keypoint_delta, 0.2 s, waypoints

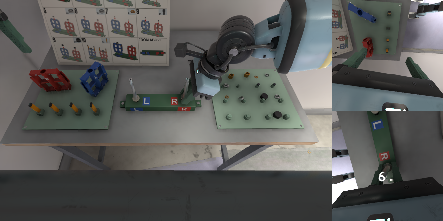R 59 397 279, -38 93 0, 0 0 100, 22. L -331 239 242, -1 100 0, -17 -1 -99, 110. Base. Head 0 60. Camera 437, 0 87 50, 100 0 0

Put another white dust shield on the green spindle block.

R500505501500499505500499495 L500500500 B500500500 E500500
